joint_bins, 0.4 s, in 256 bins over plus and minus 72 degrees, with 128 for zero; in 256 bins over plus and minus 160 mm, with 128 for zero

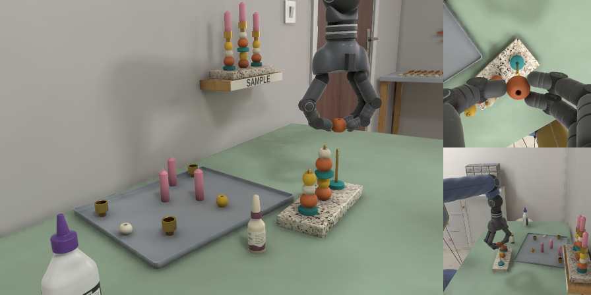R joints 130 65 -127 128 -81 13 -66, 567 -420 153, -1 1 -100, -83 -55 1, 24, tips 0 -25 159, 15 22 160, -15 21 160. Torso joints 474. Base. Camera 461 391 343, 40 -87 -27, -91 -41 -4

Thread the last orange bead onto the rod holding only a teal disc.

122 128 127 128 131 123 128 16 128 128 128 128 128 128 128 128 128 128 128 128 128
